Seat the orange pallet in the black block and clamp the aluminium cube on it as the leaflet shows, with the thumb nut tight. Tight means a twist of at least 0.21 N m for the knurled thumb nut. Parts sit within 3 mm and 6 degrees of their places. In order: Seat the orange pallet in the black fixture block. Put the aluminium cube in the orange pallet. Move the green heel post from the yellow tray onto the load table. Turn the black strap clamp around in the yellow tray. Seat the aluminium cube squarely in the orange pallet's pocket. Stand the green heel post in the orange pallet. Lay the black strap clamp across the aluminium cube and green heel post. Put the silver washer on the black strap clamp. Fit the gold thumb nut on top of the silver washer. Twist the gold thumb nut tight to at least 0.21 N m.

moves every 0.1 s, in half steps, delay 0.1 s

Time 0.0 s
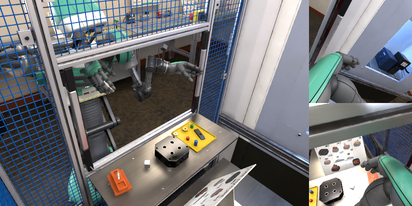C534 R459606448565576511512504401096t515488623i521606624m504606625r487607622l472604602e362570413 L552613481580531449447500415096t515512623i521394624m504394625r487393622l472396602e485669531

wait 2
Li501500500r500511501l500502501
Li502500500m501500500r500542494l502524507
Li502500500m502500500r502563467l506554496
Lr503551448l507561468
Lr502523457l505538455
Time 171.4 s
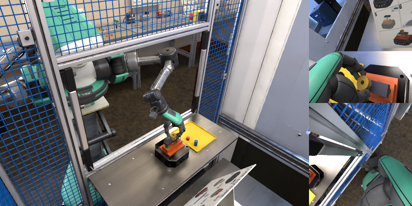C534 R415610438576558531471571436096t515488623i521606624m504606625r487607622l472604602e337614397 L528671439500600500401500511027t515475625i524432625m506433625r490460566l478461559e522611525

L501498502498540501500t500494499i500503500m500501500
L501498502498568501500t501488497i499505499m500503498r500500497l501499498
L500500500500594500500t501488497i499505499m500503498e499518582
L502500499500606500500t500488497i499506498m500504498r500500497l501500497
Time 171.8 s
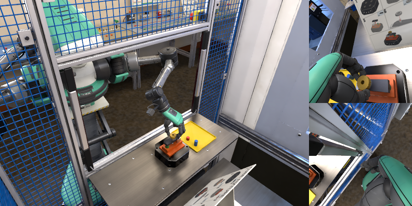C534 R415610438576558531471571436096t515488623i521606624m504606625r487607622l472604602e337614397 L528671440500600500408500538026t515474624i524432626m506434625r490460565l479461559e522613533

L502498499498604501500t500488497i499507498m500505498r500500497l500500498
L502498499498600501500t500486497i499508498m500506498r500500497l500500498
L502498499498594501500r500500497l500500498
L502498499497590502500r500500497l501499498
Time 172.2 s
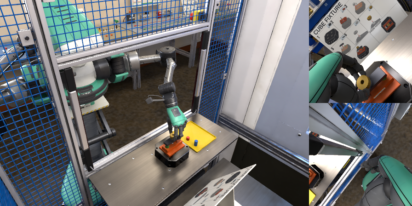C534 R415610438576558531471571436096t515488623i521606624m504606625r487607622l472604602e336614397 L528671439500600501459499591024t515473624i524433625m506435625r490460561l479460556e521617546

L502498499497590502500l501499498e503502490
L500498497498590501500r500499497l500499498
L500498497498594501500
L499500498498602501500
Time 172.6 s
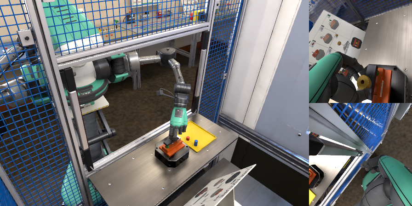C534 R415610438576558531471571436096t515488623i521606624m504606625r487607622l472604602e336614397 L528671439500600501523499597024t515473624i524433625m506435625r490460558l479459553e522618544

L499500498498610501500r499499499l500499498
L499500498500612503500
L496500498501612502500
L496500498501612502500r500498499e482498381
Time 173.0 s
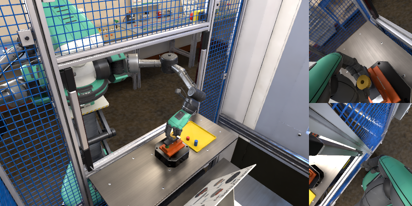C534 R415610438576558530471571436096t515488623i521606624m504606625r487607622l472604602e336614397 L528671439500600499585500553024t515472624i524432625m506435625r490459557l478458551e523621527

L497500500501614502500
L497500500503614500500e463494392
L496500501503588500500
L496498501503544500500
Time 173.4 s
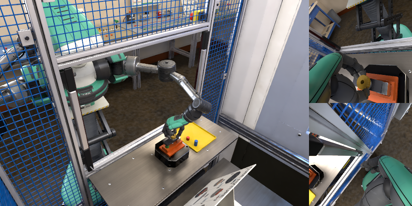C534 R415610438576558531471571436096t515488623i521606624m504606625r487607622l472604602e337614397 L528671438500600499596500474024t515472624i524433625m506435625r490457556l478458551e518621503

hold
L498500501
L498500501502500499500
L498500501502498499500t500493498i499504499m500502499
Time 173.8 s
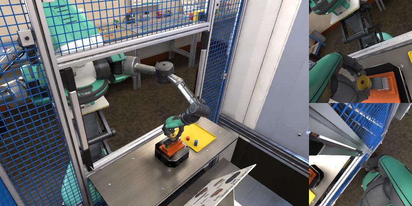C534 R415610438576558531471571436096t515488623i521606624m504606625r487607622l472604602e336614397 L528671439499600499590500456024t515473625i524433625m506435625r490457556l478458551e516620499

L498500501500496500500t501500500i500500501m500500501
L498500501500494500500t500501500i500499500m500499500
Lt500501500i500498500m500498500
L500500500500494500500t500501500i500497500m500497500
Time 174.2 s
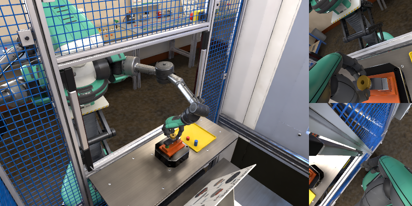C534 R415610438576558531471571436096t515488623i521606624m504606625r487607622l472604602e336614397 L527671439500600500591500458027t515475625i524432626m506434625r490457556l478458551e516620499

L500500500500492500500t500502500i500497500m500497500
L500498500500478500500t500506500i500496500m500495500r500501504l500501503
L500498500500456500500t500504500m500495500
L501498502500432500500r500502507l501502506e523500558
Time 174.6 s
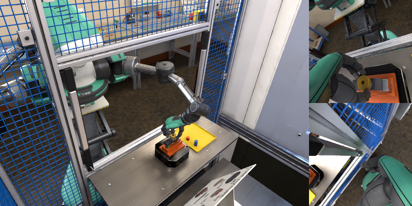C534 R415610438576558531471571436096t515488623i521606624m504606625r487607622l472604602e336614397 L527671438500600500594500466033t515478625i524429626m506430625r490457557l478458551e517621501

L504500502500410500500m501498500l500501503
L504498502500396500500r500499503e525494603
L502496503500392500500r500500502l500500502
L500496503498392501500r500500502
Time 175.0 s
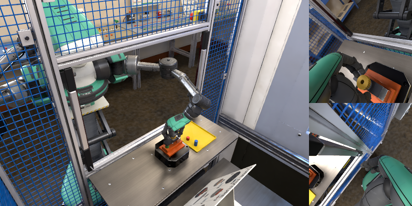C534 R415610438576558531471571436096t515488623i521606624m504606625r487607622l472604602e337614397 L528671438501600501597499526039t515480625i524427626m506427625r490459563l478460556e522620517

L500498503497392500500r500501502e500494610
L500498503499394498500l501500502
L500498503497400500500r500501501
L500498500497404500500
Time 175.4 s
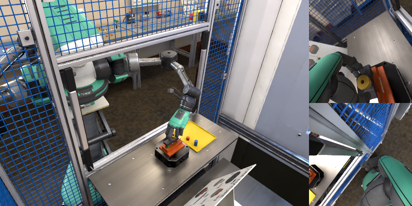C534 R415610438576558531471571436096t515488623i521606624m504606625r487607622l472604602e336614397 L528671439500600501550499587039t515480625i524427626m507426625r490459565l478460558e523619538

L500498500499408498500l500501501
L498498501499410498500e495488519
L498500501499410498500
L498498501500408500500
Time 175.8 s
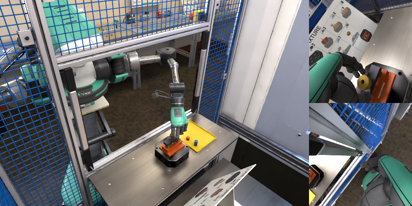C534 R415610438576558531471571436096t515488623i521606624m504606625r487607622l472604602e336614397 L528671439500600500484500599039t515480625i524427626m507426625r490460566l479461560e521618547

L498500501502404499500
L500498500502396499500e507476435
L499500498500392497500
L499498498502392496500e501472402
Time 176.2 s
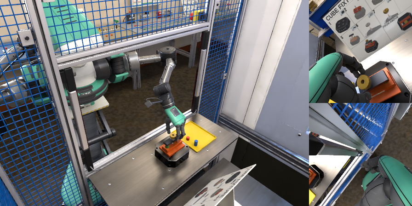C534 R415610438576558531471571436096t515488623i521606624m504606625r487607622l472604602e336614397 L528671440498600500423499564039t515480625i524427626m507426625r490460566l479461560e522615540

L499500498503416498500
L500498500503458498500
hold
hold
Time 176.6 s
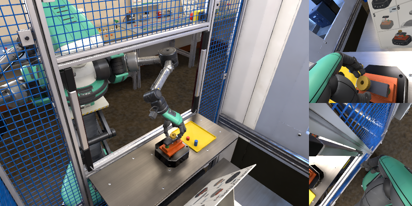C534 R415610437576558531471571436096t515488623i521606624m504606625r487607622l472604602e337614397 L528671439500600499401500512039t515480625i524427626m507426625r490460566l479461560e522611525

hold
L499500498500500500500t500494500i500507500m500505500
hold
Lt500494500i500507500m500505500
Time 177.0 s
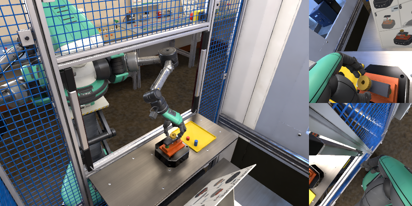C534 R415610438576558531471571436096t515488623i521606624m504606625r487607622l472604602e337614397 L528671440500600500401500511036t515479625i524428626m507427625r490460566l479461560e522611525

Lt500498500i500507500m500505500
Lt500500499i500502499m500505500
Lm500505500
L498498501500512500500t500493498i499506498m500501499l500500499
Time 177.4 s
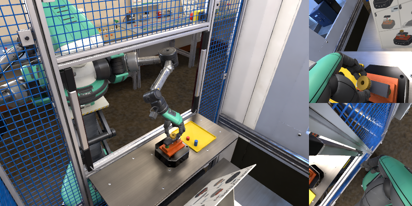C534 R415610438576558531471571436096t515488623i521606624m504606625r487607622l472604602e337614397 L528671439500600500401500511028t515476625i524434626m507434626r490460566l479461560e522611525

L498498501500534500500t501487498i499508499m499503499r500499498l501499498
L500498500500564500500t501484497i498510498m499505498r500500497l501500497
L501498502501590502500t501484497i498511498m500506498r500500497l501499497e500514577
L501500502498604501500t501484496i498511497m500506497r500500497
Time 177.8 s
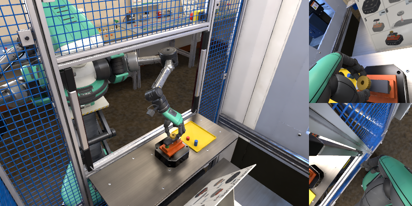C534 R415610438576558531471571436096t515488623i521606624m504606625r487607622l472604602e337614397 L528671439500600500407500536025t515474624i524434626m506434625r490460564l479461558e522613532

L501500502498604501500t501485496r500500497l501500498
L501500502498600501500r500500497l500500498
L502500499498596501500r500500497l500500498
L500500500498592501500e499504508
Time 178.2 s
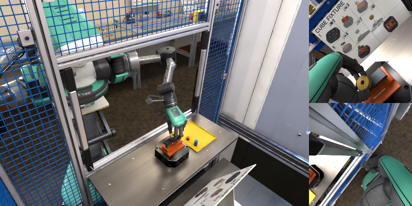C534 R415610438576558531471571436096t515488623i521606624m504606625r487607622l472604602e337614397 L528671439500600501456499590025t515474624i524434626m506435625r490460561l479460555e521617546

L501500502498588501500t500485496m500505498r500499497l500499498
L502500499498588501500
L502500499500592503500
L500500500500602503500r499499499l500499498
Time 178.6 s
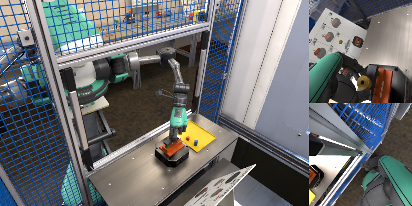C534 R415610438576558531471571436096t515488623i521606624m504606625r487607622l472604602e336614397 L528671439501600500520500598025t515474624i524434626m506435625r490459558l479459553e522618544

L500500500500610503500
L499500498500612503500
L499500498501612502500r500499499
L497500500500612500500e485500382
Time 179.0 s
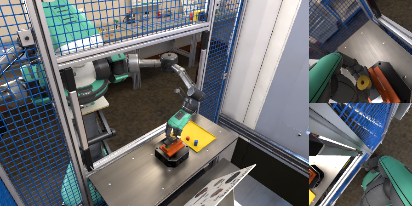C534 R415610438576558531471571436096t515488623i521606624m504606625r487607622l472604602e337614397 L528671439500600499583500556025t515473624i524434626m506434625r490458557l478458551e523621527

L497500500500612500500
L497500500503612500500e466492389
L497500500503596500500
L497500500503554500500
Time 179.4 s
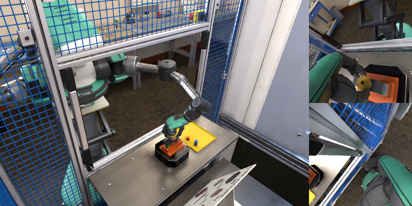C534 R415610438576558531471571436096t515488623i521606624m504606625r487607622l472604602e337614397 L528671439500600499598500478024t515473624i524434626m506434625r490458556l478458551e519621505

hold
hold
L500500500
hold
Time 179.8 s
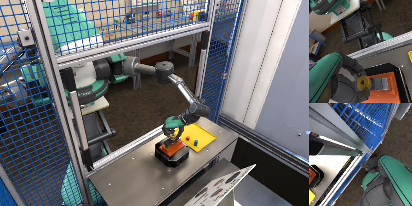C534 R415610438576558531471571436096t515488623i521606624m504606625r487607622l472604602e337614397 L527671439500600499590500456025t515474624i524434626m506435625r490458556l478458551e516620499

hold
L500500500500498500500t499491498i499507498m500503499
L500500500500496500500t500498500i500501500m500501500
L500500500500494500500t500501500i500499500m500499500
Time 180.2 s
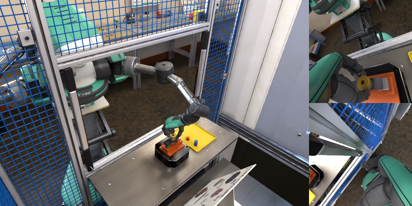C534 R415610438576558531471571436096t515488623i521606624m504606625r487607622l472604602e337614397 L527671439500600500590500456025t515474624i524434626m506435625r490458556l478458551e516620499

L500500500500494500500t500501500i500498500m500498500
L500500500500494500500t500502500i500498500m500498500
L500500500500488500500t500502500i500498500m500497500
L500500500500468500500t500505500i500493500m500495500r500501502l500501502
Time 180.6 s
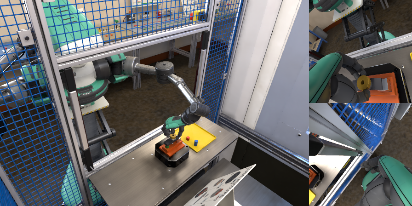C534 R415610438576558531471571436096t515488623i521606624m504606625r487607622l472604602e337614397 L528671438500600500592500460029t515476625i524431626m506432625r490458556l478458551e516621500

L501498502500444500500t500504500i500495499r500501504l500501503e519498546
L501498502500420500500t500502500m500497500l501503504
L501498502500404500500i500500499r500501506l501501505
L502498503500396500500e522496608
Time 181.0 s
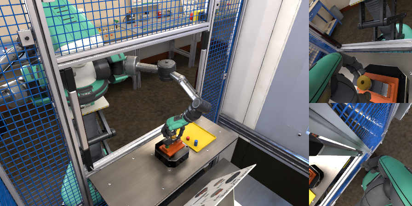C534 R415610438576558531471571436096t515488623i521606624m504606625r487607622l472604602e337614397 L528671438500600500600500497038t515480625i524426626m506427625r490459559l478460554e520621509

L502498503499394498500r500501505l500500503
L501496502497394500500r500500502
L500498503497396500500r500500502l500500502e499494598
L500498503498400501500
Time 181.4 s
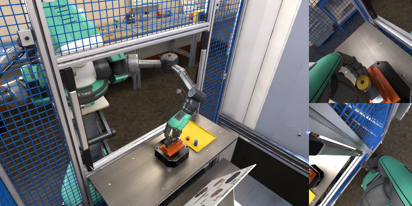C534 R415610438576558531471571436096t515488623i521606624m504606625r487607622l472604602e337614397 L528671439501600501574499567038t515480625i524426625m506427625r490460565l479461558e523620531

L500498503497402500500
L500498503499406498500
L498498501499412498500
L497498500499412498500e496486514
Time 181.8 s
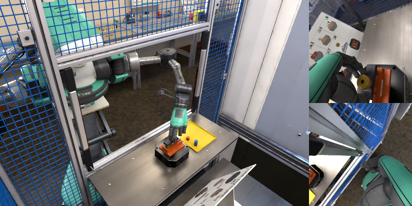C534 R415610438576558531471571436096t515488623i521606624m504606625r487607622l472604602e337614397 L528671439500600500511500599038t515480625i524426625m506427625r490460566l478461559e522619545

L498498501500410500500
L498498501500408500500
L500502500502402499500
L500500497500398497500e508474433
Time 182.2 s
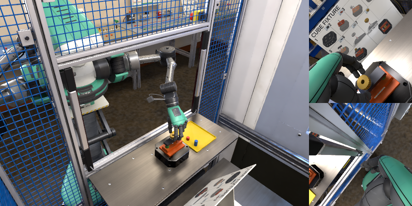C534 R415610438576558531471571436096t515488623i521606624m504606625r487607622l472604602e336614397 L528671440499600500448499586038t515480625i524426625m506427625r490460566l478461559e521616546

L499500498502396499500
L498498501503404498500
L498498501503440498500
hold
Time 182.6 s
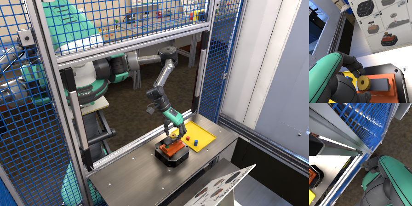C534 R415610438576558531471571436096t515488623i521606624m504606625r487607622l472604602e336614397 L528671439499600499404499529038t515480625i524426625m506427625r490460566l478461559e522612531

hold
hold
Lt500496500i500503500m500503500
Lt500494500i500504500m500505500
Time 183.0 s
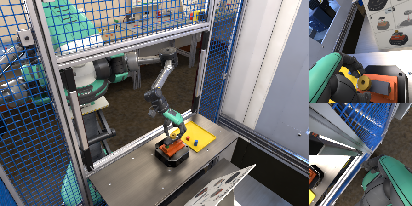C534 R415610438576558531471571436096t515488623i521606624m504606625r487607622l472604602e336614397 L528671440500600499402500520038t515480625i524426625m506427625r490460566l478461559e522612528

Li500504500
Lt500495500i500504500m500505500
Lt500500499i500504500m500505500
L500500500i500504500m500505500
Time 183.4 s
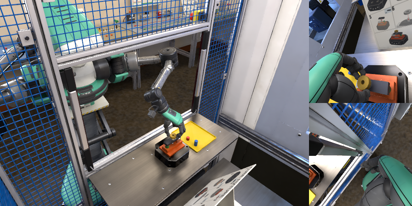C534 R415610438576558531471571436096t515488623i521606624m504606625r487607622l472604602e336614397 L528671440500600500402500520028t515475625i524431625m506432625r490460566l478461559e522612527

L500500500500504500500t500491498i499503499m500503499
L500500500500526500500t502476493i498508497m500508496r500500497l501500498
L500500500500546500500t504464486i498515495m499514493e501504540
L501498502500558500500t504462484i498517494m499516492r500500497l501500497
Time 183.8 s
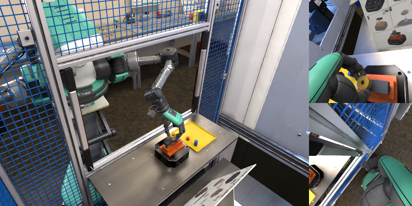C534 R415610438576558531471571436096t515488623i521606624m504606625r487607622l472604602e336614397 L528671439500600500404500527025t516474624i523433625m506435625r490460566l479461559e522612529

L503498500498564501500t503464485i498517495r500500497
L503498500498566501500m500516493r500500497l500500498
L502498499497560500500r500500497l500500498
L502498499499544498500r500500497l500500498
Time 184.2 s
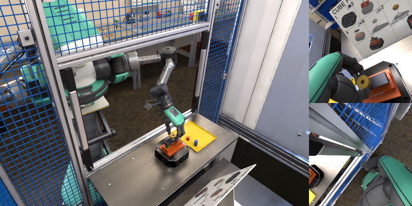C534 R415610438576558531471571436096t515488623i521606624m504606625r487607622l472604602e337614397 L528671440500600500425499567023t517472624i524433625m505436624r490460562l479461556e522615540

L502498499500530500500
L502498499498524501500t501465484r500499497l500499498
L502498499498522501500e498496514
L502498499500522500500
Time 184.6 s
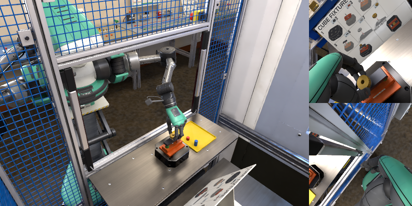C534 R415610438576558531471571436096t515488623i521606624m504606625r487607622l472604602e337614397 L528671440500600500445500584023t517472624i524433625m505436624r490460559l479460553e522617545

L500498497500526500500t500465485i498518494r500499499l500499498
L500500497500540500500
L502498499500552500500
L500498497498546501500m500515493r499499499l500499500
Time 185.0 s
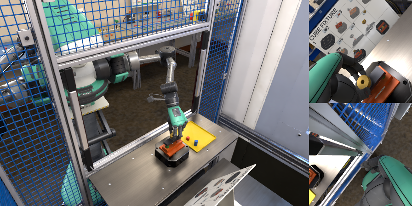C534 R415610438576558531471571436096t515488623i521606624m504606625r487607622l472604602e337614397 L528671439500600500464500593023t517472624i524433625m505436624r490459557l478459551e521617547

L500498497498532501500
L500500500500492500500
Lt498465484r500499500
hold
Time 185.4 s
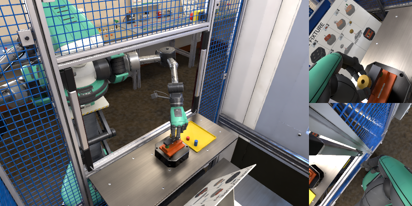C534 R415610438576558531471571436096t515488623i521606624m504606625r487607622l472604602e337614397 L528671439500600500482500598022t518472624i524433625m505436624r490458556l478458551e521618547

hold
hold
L500498500500514500500
L500498500500528500500
